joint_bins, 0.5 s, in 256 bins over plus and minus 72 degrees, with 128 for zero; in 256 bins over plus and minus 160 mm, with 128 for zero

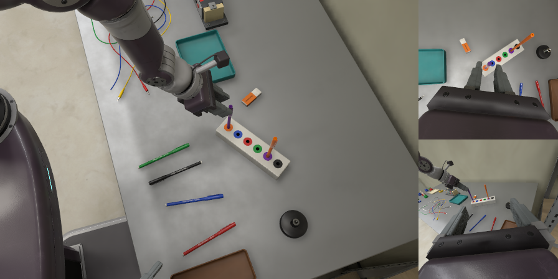R joints 50 60 37 128 -81 -85 136, 313 -148 1065, 78 60 -18, 60 -80 -5, 94. L joints 8 23 62 84 -24 -24 -171, 496 211 983, 57 -9 -82, -14 -99 1, 29. Torso joints 873. Camera 364 -160 1721, 10 37 -92, 96 -26 0

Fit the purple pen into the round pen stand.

129 128 128 128 128 128 128 255 126 143 128 113 134 128 125 78 128
